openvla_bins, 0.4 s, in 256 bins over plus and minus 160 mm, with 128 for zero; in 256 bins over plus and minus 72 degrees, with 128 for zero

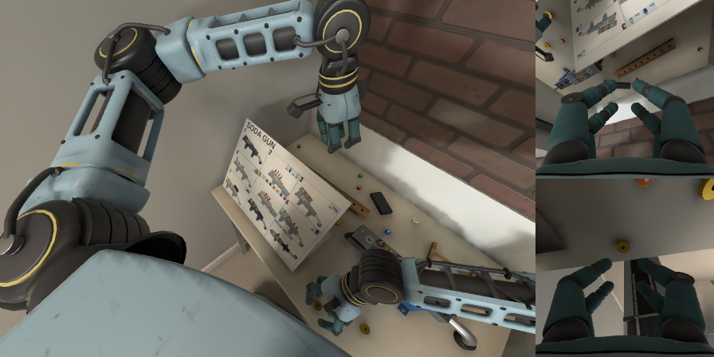R 133 323 475, -29 70 65, 49 69 -53, 32, tips 19 -24 131, 19 24 131, -19 24 131, -19 -24 131. L 153 -85 423, 27 54 79, -17 -79 59, 19, tips 19 18 131, 19 -18 131, -19 -17 131, -19 17 131. Base. Camera 1496, 0 -60 -80

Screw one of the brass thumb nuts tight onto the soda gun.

127 129 129 127 128 128 76 128 128 128 128 128 128 128 128 128 128 128 128 128 128 128 128 128 128 44 128 128 128 128 128 128 128 128 128 128 128 128 128 128 128
